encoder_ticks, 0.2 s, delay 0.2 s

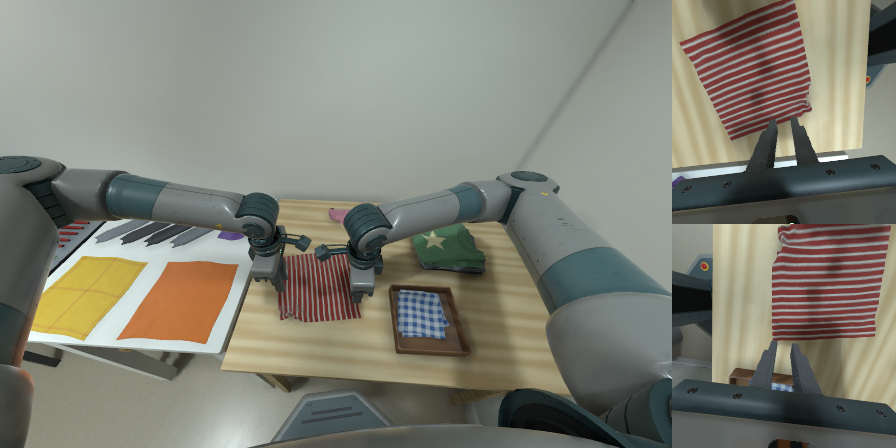R joints 76 31 -92 135 75 -92 23, 400 -94 102, 0 0 -100, 99 -15 0, 24. L joints 90 31 -106 126 -100 78 -2, 455 105 101, 1 0 -100, -99 15 -1, 24. Torso joints 736. Base. Camera 135 -9 661, 68 -8 -73, -11 -99 0
2914,2397,1007,3579,2900,1000,2305,24,3069,2401,845,3485,907,2931,2024,24,736,0,0,2048

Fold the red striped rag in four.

2923,2378,1031,3528,2926,991,2490,24,3090,2386,858,3333,972,2923,1656,24,734,0,0,2048
